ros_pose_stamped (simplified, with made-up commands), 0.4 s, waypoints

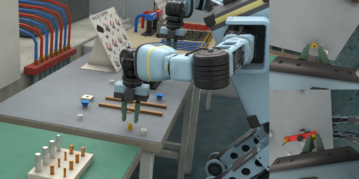R 378 -188 133, -1 0 -100, -100 0 1, 14. L 395 415 42, 0 0 -100, -100 -7 0, 30. Base. Camera 68 1643 581, 24 -92 -32, -96 -27 6
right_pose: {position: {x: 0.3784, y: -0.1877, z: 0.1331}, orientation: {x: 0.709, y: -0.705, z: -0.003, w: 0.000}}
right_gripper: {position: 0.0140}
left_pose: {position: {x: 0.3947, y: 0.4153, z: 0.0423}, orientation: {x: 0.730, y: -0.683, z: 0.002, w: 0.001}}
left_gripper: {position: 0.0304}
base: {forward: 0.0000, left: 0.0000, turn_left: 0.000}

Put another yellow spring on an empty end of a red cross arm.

right_pose: {position: {x: 0.3824, y: -0.1672, z: 0.1313}, orientation: {x: 0.709, y: -0.706, z: -0.004, w: -0.002}}
right_gripper: {position: 0.0082}
left_pose: {position: {x: 0.3946, y: 0.4151, z: 0.0426}, orientation: {x: 0.730, y: -0.683, z: 0.002, w: 0.001}}
base: {forward: 0.0002, left: -0.0002, turn_left: 0.000}
